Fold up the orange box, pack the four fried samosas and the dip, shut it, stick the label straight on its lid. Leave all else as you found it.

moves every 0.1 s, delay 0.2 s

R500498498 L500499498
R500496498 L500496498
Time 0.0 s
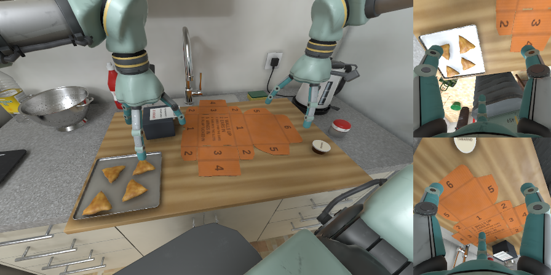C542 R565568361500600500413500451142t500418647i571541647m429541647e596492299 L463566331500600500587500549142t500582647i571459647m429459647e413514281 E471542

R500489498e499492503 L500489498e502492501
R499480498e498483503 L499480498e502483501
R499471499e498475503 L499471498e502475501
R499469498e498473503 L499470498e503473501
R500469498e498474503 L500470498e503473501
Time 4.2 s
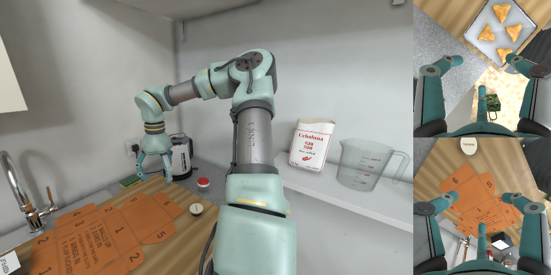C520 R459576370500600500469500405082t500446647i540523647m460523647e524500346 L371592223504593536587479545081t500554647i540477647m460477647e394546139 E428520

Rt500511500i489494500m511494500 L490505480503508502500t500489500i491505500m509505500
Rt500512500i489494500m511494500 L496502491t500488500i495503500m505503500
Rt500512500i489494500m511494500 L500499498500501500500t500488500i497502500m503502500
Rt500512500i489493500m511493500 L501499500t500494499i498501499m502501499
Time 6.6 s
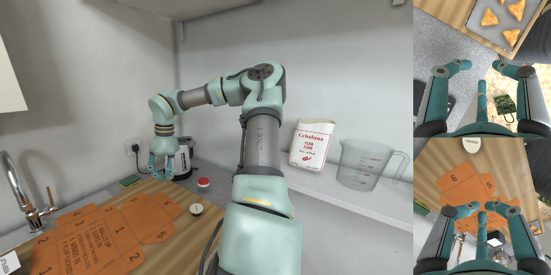C520 R463580373492600495479493402012t500486647i512507646m488507646e531505349 L364596212507591542593479529044t500530647i526485646m474485646e399552129 E428520

R503526501495482513500e521544519
R497530498496479515500e519549520
R491533494496477516500e513553520
R483534488497474517500e507556520
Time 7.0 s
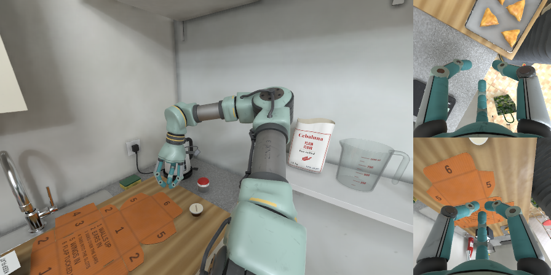C520 R464589374479597485501485401012t500486647i512507646m488507646e540518354 L364596212507591542593479529044t500530647i526485646m474485646e399551129 E428520

R475534482498472519500e499559520
R467532476500469520500e489560520
R459529470501467521500e481560519
R451525463503465523500e471557518
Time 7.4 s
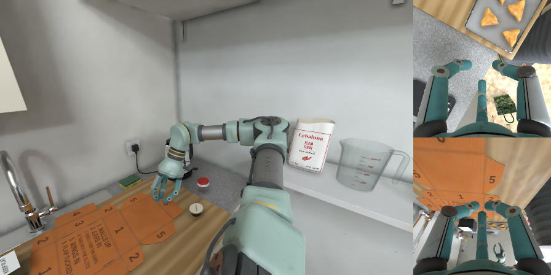C520 R456601370465589472537486408012t500486647i512507646m488507646e543538361 L364596212507591542593479529044t500530647i526485646m474485646e399552129 E428520

R445519456505463524500
R441513449507461525500e453549513 Le499501503
R439506443509459526500e446543510
R439499438510459527500e437531507
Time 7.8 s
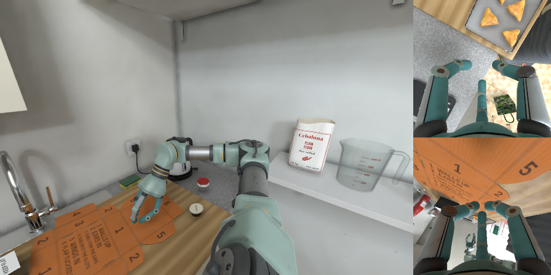C520 R438610356457579457575505434012t500486647i512507646m488507646e535559367 L364596212507591542593479529044t500530647i526485646m474485646e399552129 E428520

R441495435510459526500e432524503
R446492434510461523500e428514499
R451490434510462520500e427505495
R457488436510464518500e426497490
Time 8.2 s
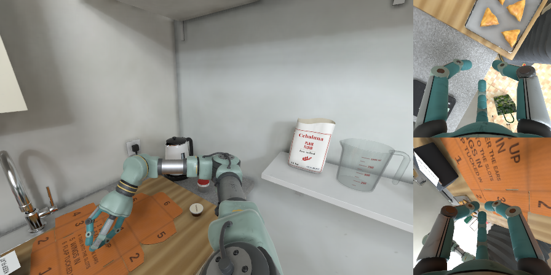C520 R416611333458571443591538481012t500486647i512507646m488507646e514571370 L365596212507591542593479529044t500530647i526485646m474485646e399552129 E428520

R462486438511465517500e429491486
R468485442512467517500e435486483
R473485446513469516500e441480481
R478486451512471514500e446477479 L502499499
